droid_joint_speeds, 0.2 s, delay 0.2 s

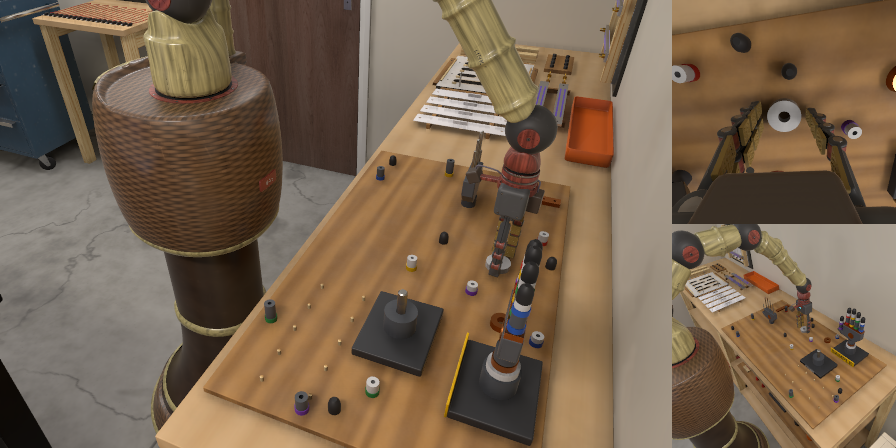R joints -5 49 31 63 0 36 6, 708 62 36, 0 0 -100, -2 -100 0, 62. Torso joints 416. Base. Camera 783 -794 693, -37 72 -58, 89 46 0

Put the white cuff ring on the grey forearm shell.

[0.00, 0.01, -0.01, -0.01, -0.01, 0.01, 0.01, 0.69, 0.000, 0.000, 0.000, 0.00]
